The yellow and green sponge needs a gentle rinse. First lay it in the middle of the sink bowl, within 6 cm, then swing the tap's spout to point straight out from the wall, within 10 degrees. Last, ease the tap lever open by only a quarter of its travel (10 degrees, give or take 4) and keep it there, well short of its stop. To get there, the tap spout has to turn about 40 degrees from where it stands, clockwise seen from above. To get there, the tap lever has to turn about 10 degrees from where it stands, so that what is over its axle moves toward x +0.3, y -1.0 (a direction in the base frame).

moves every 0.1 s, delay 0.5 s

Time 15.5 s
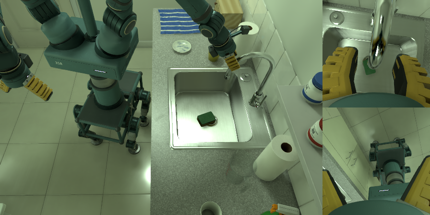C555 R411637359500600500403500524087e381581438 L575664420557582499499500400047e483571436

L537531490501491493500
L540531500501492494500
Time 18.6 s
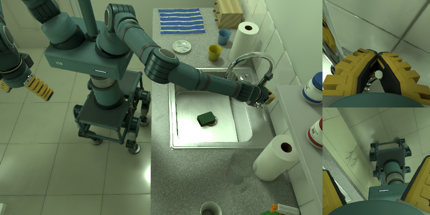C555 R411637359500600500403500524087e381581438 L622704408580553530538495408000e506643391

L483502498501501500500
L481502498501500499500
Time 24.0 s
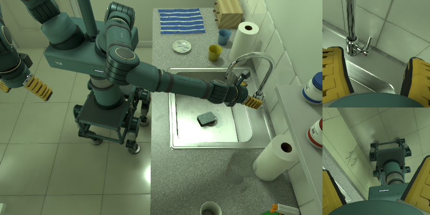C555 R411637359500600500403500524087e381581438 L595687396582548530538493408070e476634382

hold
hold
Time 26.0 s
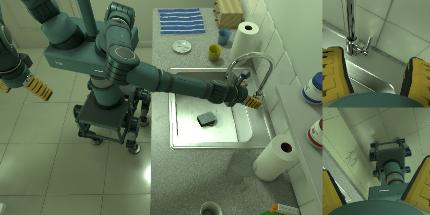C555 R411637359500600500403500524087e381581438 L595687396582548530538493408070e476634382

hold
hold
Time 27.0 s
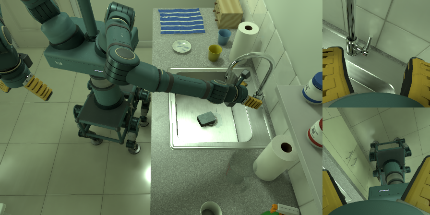C555 R411637359500600500403500524087e381581438 L595687396582548530538493408070e476634382

hold
hold
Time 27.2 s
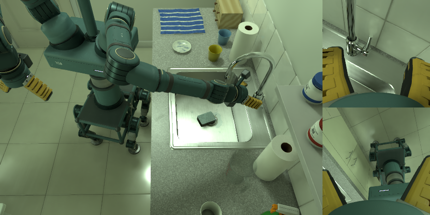C555 R411637359500600500403500524087e381581438 L595687396582548530538493408070e476634382

hold
hold
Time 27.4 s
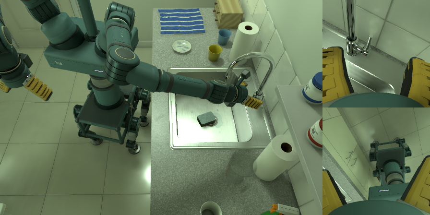C555 R411637359500600500403500524087e381581438 L595687396582548530538493408070e476634382

hold
hold
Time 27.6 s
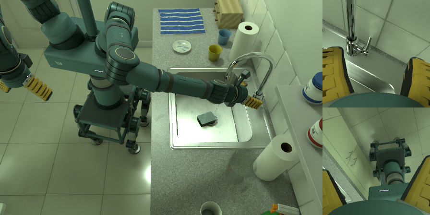C555 R411637359500600500403500524087e381581438 L595687396582548530538493408070e476634382

hold
hold
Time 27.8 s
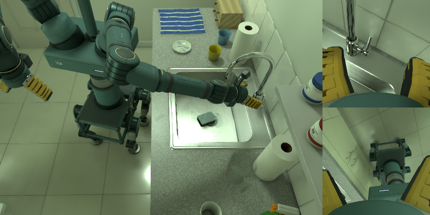C555 R411637359500600500403500524087e381581438 L595687396582548530538493408070e476634382

hold
hold
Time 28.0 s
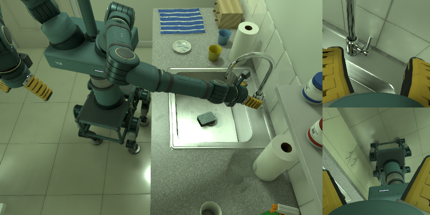C555 R411637359500600500403500524087e381581438 L595687396582548530538493408070e476634382

hold
hold
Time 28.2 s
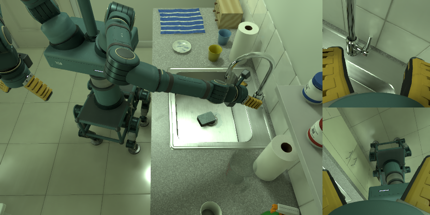C555 R411637359500600500403500524087e381581438 L595687396582548530538493408070e476634382

hold
hold
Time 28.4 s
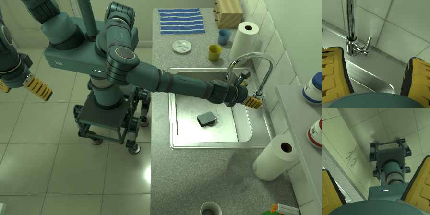C555 R411637359500600500403500524087e381581438 L595687396582548530538493408070e476634382

hold
hold
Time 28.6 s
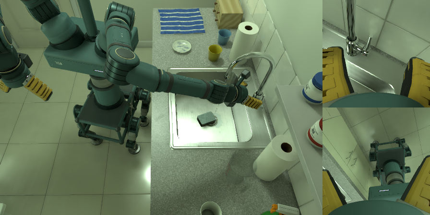C555 R411637359500600500403500524087e381581438 L595687396582548530538493408070e476634382

hold
hold
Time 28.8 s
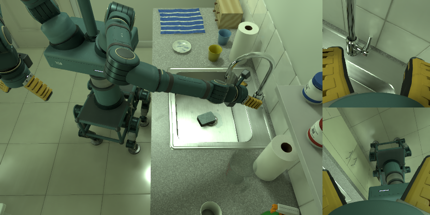C555 R411637359500600500403500524087e381581438 L595687396582548530538493408070e476634382

hold
hold
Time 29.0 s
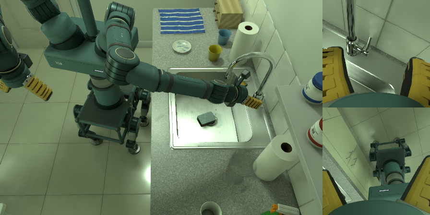C555 R411637359500600500403500524087e381581438 L595687396582548530538493408070e476634382

hold
hold
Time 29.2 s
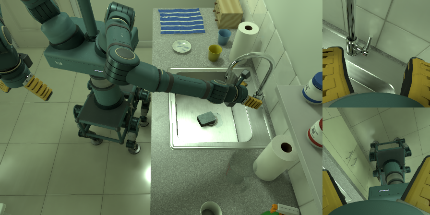C555 R411637359500600500403500524087e381581438 L595687396582548530538493408070e476634382

hold
hold
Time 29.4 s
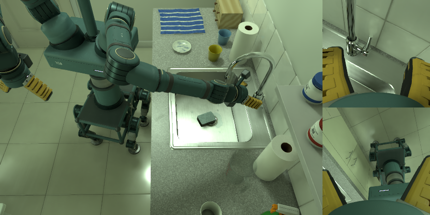C555 R411637359500600500403500524087e381581438 L595687396582548530538493408070e476634382

done
